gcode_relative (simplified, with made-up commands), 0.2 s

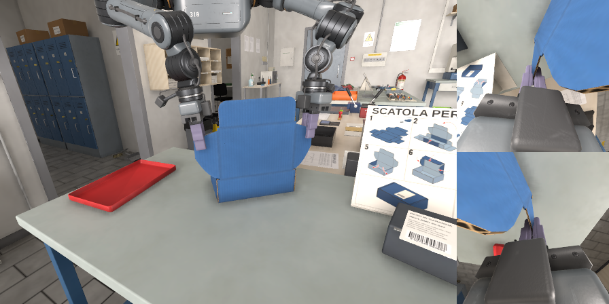R 538 -46 189, 2 12 -99, 100 -10 0, 6. L 480 277 190, 3 -6 -100, -90 -43 0, 6. Base. Camera 1115 15 377, -94 2 -35, 4 100 -4

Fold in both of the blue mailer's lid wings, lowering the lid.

T1 G91 G1 X-6.2 Y0.2 Z0.0 A-0.2 B0.3 C-7.5 S0.5
T2 G91 G1 X-6.0 Y-3.0 Z0.0 A0.1 B-0.1 C7.6 S0.2
